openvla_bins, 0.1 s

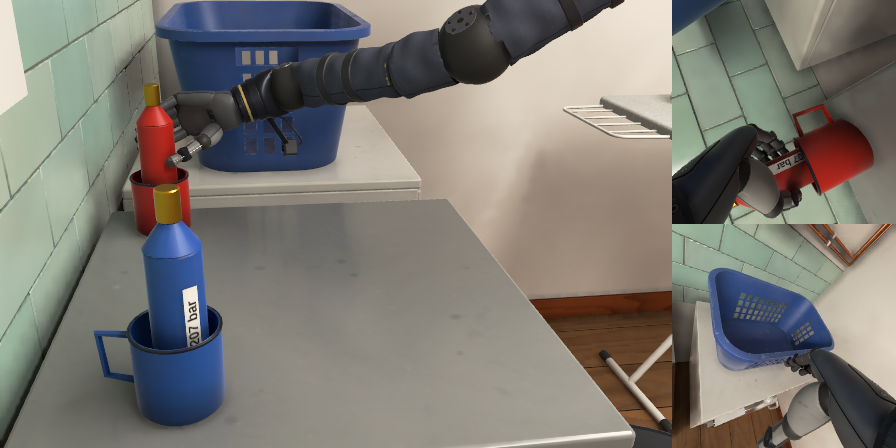R 166 -461 1138, -1 92 40, -80 -25 55, 96, tips 15 -12 123, 21 106 124, 4 106 125, -13 107 122, -28 104 102. L -260 -102 968, -58 63 -52, 77 23 -59, 45, tips 15 -16 124, 21 -76 125, 3 -76 125, -13 -76 122, -27 -75 109. Camera 413, 1 -92 -40

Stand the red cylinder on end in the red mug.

128 128 128 128 128 128 255 128 128 128 128 128 128 128 128 128 128 128 128 128 128 128 128 129 128 128 128 128 81 128 128 128 128 128 128 128 128 128 128 128 128 128 128 128
